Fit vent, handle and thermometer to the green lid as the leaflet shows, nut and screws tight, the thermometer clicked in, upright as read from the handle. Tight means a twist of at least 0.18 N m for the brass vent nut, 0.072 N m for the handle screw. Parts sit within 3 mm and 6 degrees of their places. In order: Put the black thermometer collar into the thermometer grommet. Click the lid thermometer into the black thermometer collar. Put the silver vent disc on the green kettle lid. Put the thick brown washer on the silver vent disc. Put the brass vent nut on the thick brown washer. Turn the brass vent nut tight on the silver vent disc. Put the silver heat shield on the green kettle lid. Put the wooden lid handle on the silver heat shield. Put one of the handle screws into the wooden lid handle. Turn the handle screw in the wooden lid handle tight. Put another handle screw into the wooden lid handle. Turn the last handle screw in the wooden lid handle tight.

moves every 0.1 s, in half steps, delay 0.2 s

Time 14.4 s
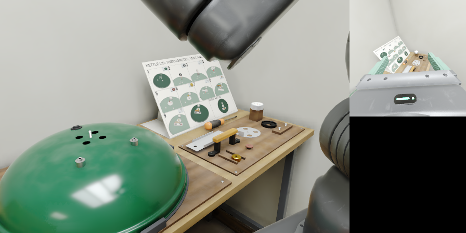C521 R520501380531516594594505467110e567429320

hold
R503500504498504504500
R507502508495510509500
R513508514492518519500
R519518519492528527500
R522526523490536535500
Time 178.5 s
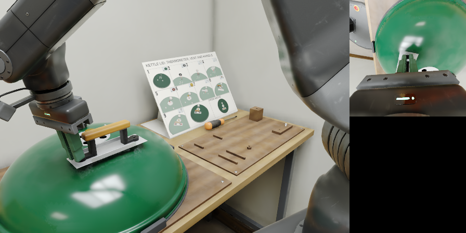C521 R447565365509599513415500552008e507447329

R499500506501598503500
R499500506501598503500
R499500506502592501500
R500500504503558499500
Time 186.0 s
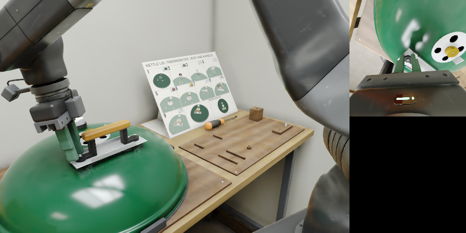C521 R446566366516599499502500600018e503451334

hold
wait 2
R496484495
R490466490500498500500
R487450486
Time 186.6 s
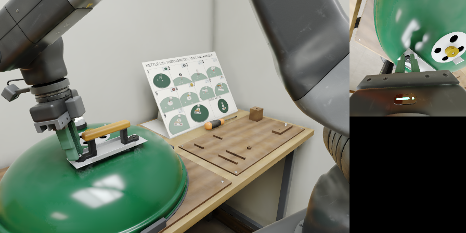C521 R446565366516599499502500600014e503451334

R489446487500498500500
R500454509499494502500
R515468540497492501500
R532492575497490501500
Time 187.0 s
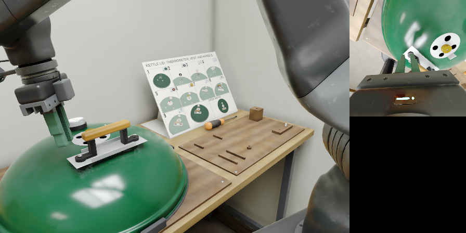C521 R443555364516599500500500600014e505449332

R546514600496486503500
R555524608495482502500
R563526605495482502500
R569524599496484503500
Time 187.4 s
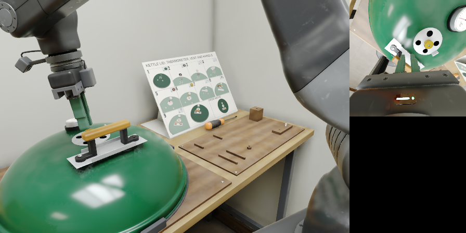C521 R451555382514599498491503600014e509448339

R573522597498484504500
R579522593499482502500
R584522589497482501500
R586522585498484504500
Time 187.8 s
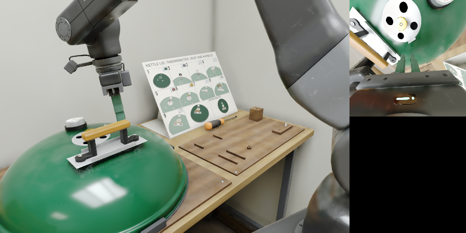C521 R466560404513599497477506597014e512449351

R588522585498484504500
R590520581499484502500
R591522579501484503500
R595522577501482503500
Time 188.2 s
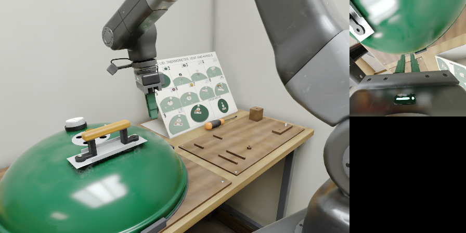C521 R485566423511599496465508593014e518451363

R599522574501484503500
R598520571503484504500
R599520570503484504503
R603522565504484502500
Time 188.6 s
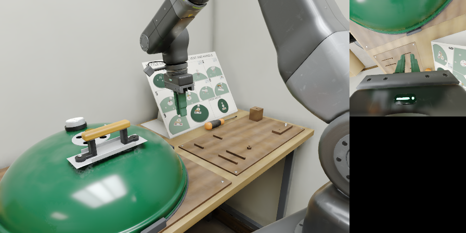C521 R506571441509600497453507588014e526453374

R604522564504484502500
R604520559504486502500
R607520558504486500503
R610520553504486500500
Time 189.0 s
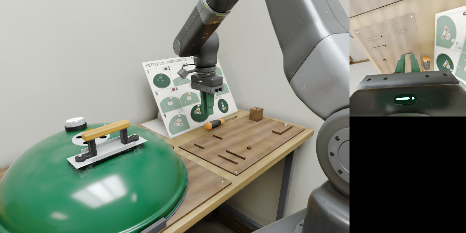C521 R529576455507600500443504582017e536457385

R610520549505486498500
R613520543507486499500
R615520540507486499500
R617518532505488498503
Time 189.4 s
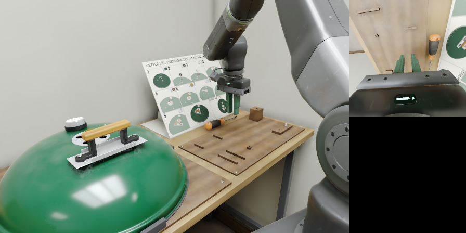C521 R554581467507600504434501575018e547461394

R618520526505488496500
R621518520505486496500
R618518514505486496500
R607518508505490496500
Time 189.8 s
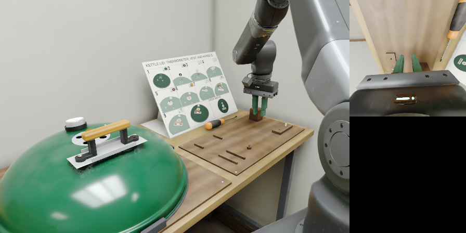C521 R580586474507599509427499568021e561466400

R591520504505492496500
R557522499502494496500
R526524498502496496500
R507516499
